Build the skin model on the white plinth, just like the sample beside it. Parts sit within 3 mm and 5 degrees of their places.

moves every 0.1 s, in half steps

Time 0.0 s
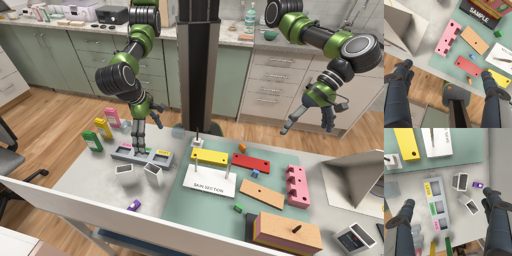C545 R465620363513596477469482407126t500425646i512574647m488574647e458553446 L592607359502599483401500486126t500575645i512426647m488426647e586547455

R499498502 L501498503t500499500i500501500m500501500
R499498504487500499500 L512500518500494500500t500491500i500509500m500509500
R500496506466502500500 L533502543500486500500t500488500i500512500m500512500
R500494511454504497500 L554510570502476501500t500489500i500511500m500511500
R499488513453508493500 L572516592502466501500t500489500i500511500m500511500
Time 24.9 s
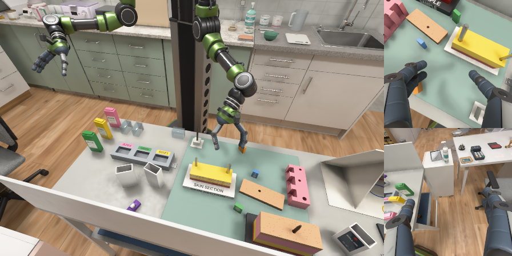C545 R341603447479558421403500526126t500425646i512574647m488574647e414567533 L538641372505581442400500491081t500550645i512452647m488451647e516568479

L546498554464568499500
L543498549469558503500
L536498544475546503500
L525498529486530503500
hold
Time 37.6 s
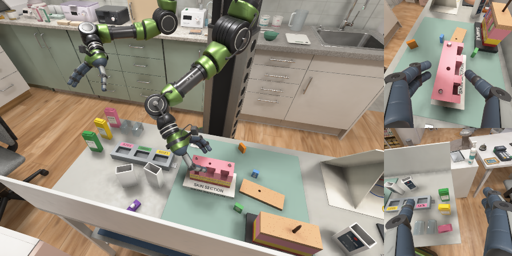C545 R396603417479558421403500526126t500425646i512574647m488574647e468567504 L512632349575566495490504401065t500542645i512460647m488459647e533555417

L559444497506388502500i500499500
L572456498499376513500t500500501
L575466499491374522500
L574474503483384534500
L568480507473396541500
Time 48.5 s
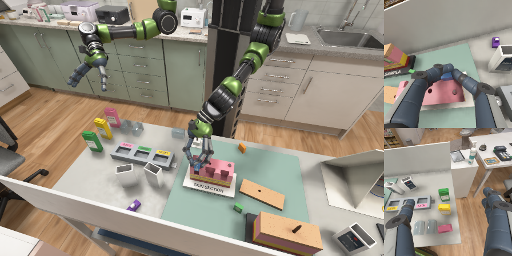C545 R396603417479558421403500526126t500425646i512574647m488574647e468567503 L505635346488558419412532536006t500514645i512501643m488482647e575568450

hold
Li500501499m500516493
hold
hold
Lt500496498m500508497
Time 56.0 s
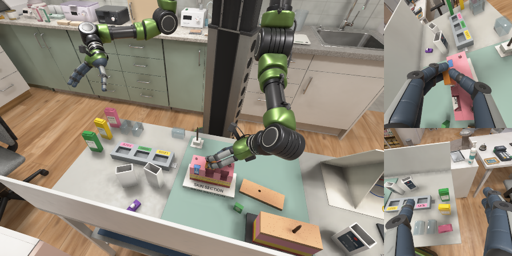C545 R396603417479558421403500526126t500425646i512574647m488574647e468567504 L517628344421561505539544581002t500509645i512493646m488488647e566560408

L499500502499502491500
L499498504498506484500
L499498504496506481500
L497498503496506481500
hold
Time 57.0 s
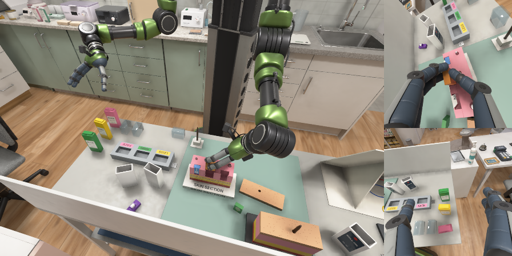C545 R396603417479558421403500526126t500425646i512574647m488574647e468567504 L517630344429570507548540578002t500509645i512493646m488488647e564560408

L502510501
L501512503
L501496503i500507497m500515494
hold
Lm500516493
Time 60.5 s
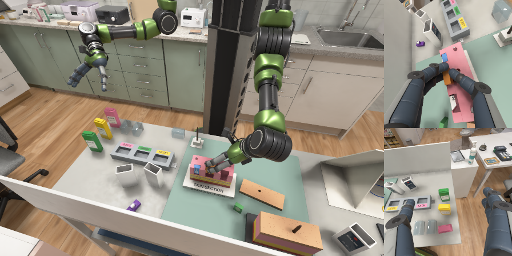C545 R396603417479558421403500526126t500425646i512574647m488574647e468567504 L517635344430571506548541578002t500509645i512493646m488488647e564559407

hold
L500498504
hold
hold
Lt500493497i500505497m500512495
L501500503t500498499i500502499m500504498
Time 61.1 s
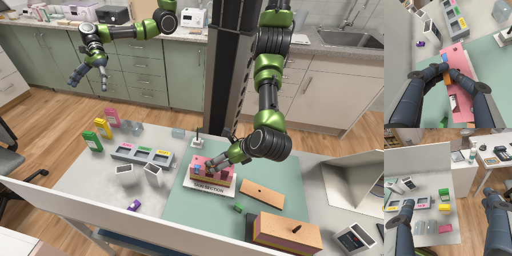C545 R396603417479558421403500526126t500425646i512574647m488574647e468567504 L517635344430571506548541578002t500510645i512493646m488488647e564559407

Lt500501500i500499500m500499500
L501496503t500502500i500498500m500498500
L501470503t500504500i500496500m500497500
L501448503t500505500i500495500m500497500
L500450500t500505500i500492500m500496499
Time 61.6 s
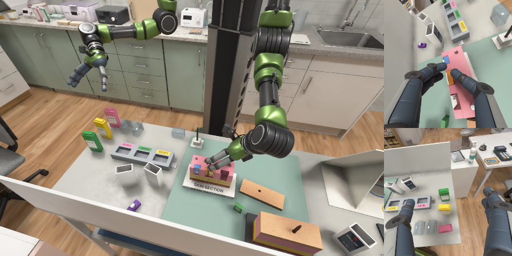C545 R396603417479558421403500526126t500425646i512574647m488574647e468567504 L517630344430571506548541578011t500514645i512489646m488484647e564560409

Lm500499499
Lt500503500
L501496503
hold
L501498503
L500496500492508499500t500509500i500491500m500491500
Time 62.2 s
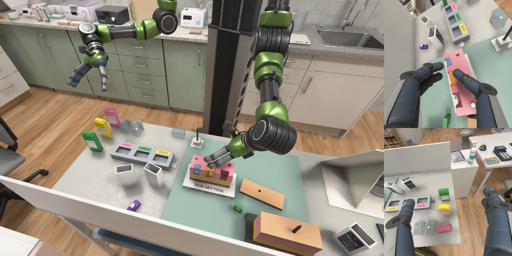C545 R396603417479558421403500526126t500425646i512574647m488574647e468567504 L517628344430571506548540578018t500518645i512483646m488483647e564560409

L498494495477520498500t500510500i500490500m500490500
L495494485471546491500
L489496472480574479500m500496500
L485500462491596469500
L482502459496608462500
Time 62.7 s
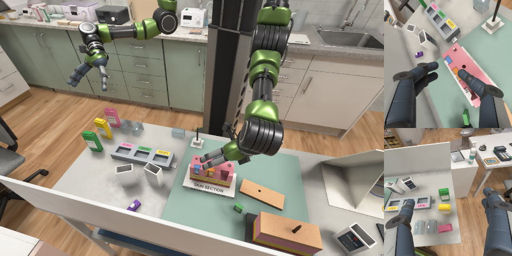C545 R396603417479558421403500526126t500425646i512574647m488574647e468567504 L516628341442578521576543548038t500528645i512474646m488473647e558555400

L482504463491612462500
L484502470484616468500
L488504476477616476500
L489504479470616484500
L490506481466616493500
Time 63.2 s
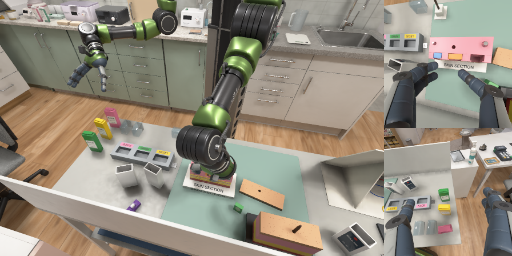C545 R396603417479558421403500526126t500425646i512574647m488574647e469567504 L513629333490591540591525468038t500528645i512473646m488473647e540540387

L490508481466616500500
L491510479466616506500
L492512477467614513500
L494512476469614518500
L495512474472614523500
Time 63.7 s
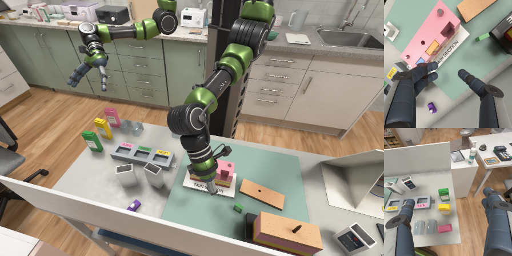C545 R396603417479558421403500526126t500425646i512574647m488574647e468567504 L511632328510598519540513409038t500528645i512473646m488473647e546555406

L496510473477604525500
L497508473482588523500
L498504478488562519500
L501502487493534512500
hold
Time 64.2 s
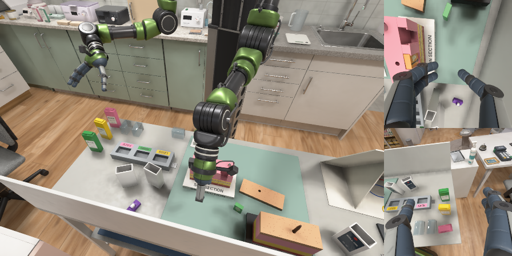C545 R396603417479558421403500526126t500425646i512574647m488574647e468567504 L510634322501600500473501404038t500528645i512473646m488473647e554560413

hold
L501498503
hold
hold
B497505497
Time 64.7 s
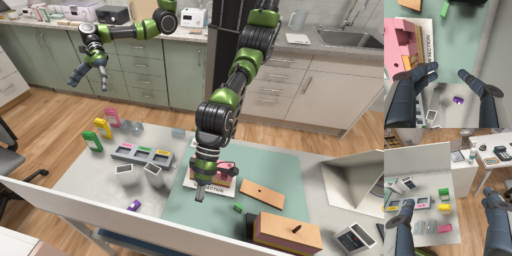C545 R396603417479558421403500526126t500425646i512574647m488574647e468567504 L510634322500600500472500404038t500528645i512473646m488473647e555561414

B493513492
B487523486
B482531481
B478539476
B475546471
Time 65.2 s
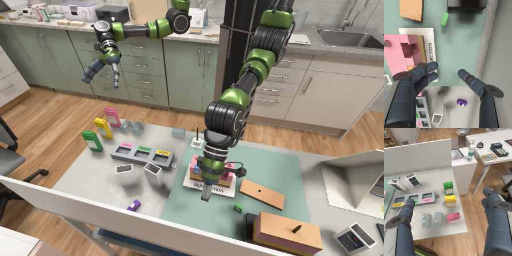C545 R409603425474558423405500532126t500425646i512574647m488574647e485567506 L516634322500600500465500406038t500528645i512473646m488473647e565561412

B472552468
B470556465
B469558464
B468559463
B468559464
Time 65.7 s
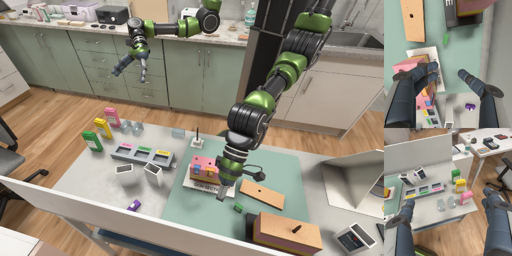C545 R435603438463558427411500545126t500425646i512574647m488574647e520567508 L528634321500600500453500412038t500528645i512473646m488473647e588561403

B469557465
B472553467
B474548470
B477542474
B481535478
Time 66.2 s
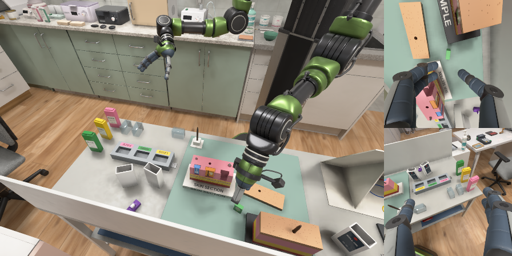C545 R460603445455558432416500555126t500425646i512574647m488574647e553567505 L538634319500600500443500418038t500528645i512473646m488473647e607561393

B486526483
B490517489
hold
hold
hold
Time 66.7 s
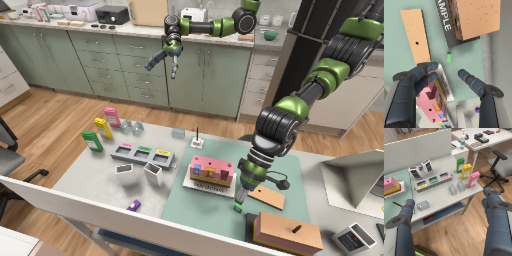C545 R465603447454558433418500557126t500425646i512574647m488574647e562567504 L540634319500600500441500419038t500528645i512473646m488473647e613561390

hold
hold
hold
hold
R503506499e496508499 L503506499e497506497
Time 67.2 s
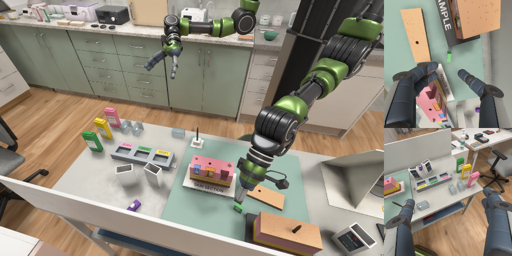C545 R465603447454558433418500557126t500425646i512574647m488574647e562567504 L540634319500600500441500419038t500528645i512473646m488473647e613561390

R500522500e496522499 L499522502e497522497
R499542502e496540499 L499540502e497538497
R499554502e498550499 L499554502e497548497
R501558503e498554499 L502558501e497552497
R502550501e498554499 L502552501e498552499
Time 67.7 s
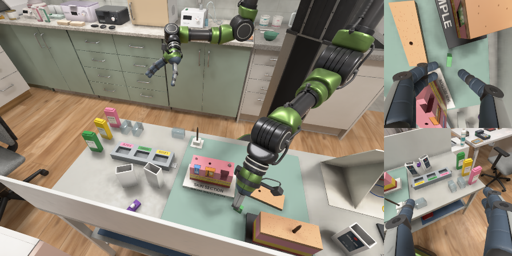C545 R465613447454558433418500557126t500425646i512574647m488574647e562575504 L540644319500600500441500419038t500528645i512473646m488473647e613568390

R504536501e498546499 L502536501e500546500
L502518501
L502504501
R502500501
hold
hold
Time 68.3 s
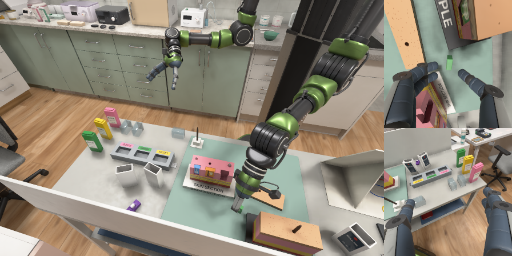C545 R465617447454558433418500557126t500425646i512574647m488574647e562581504 L540647319500600500441500419038t500528645i512473646m488473647e613574390

hold
L503514497t500496500i500504500m500505500
L505528493500502500500
L505540493i500504500m500505500
L503540497t500496500i500504500m500505500
L503528499t500496500i500504500m500505500
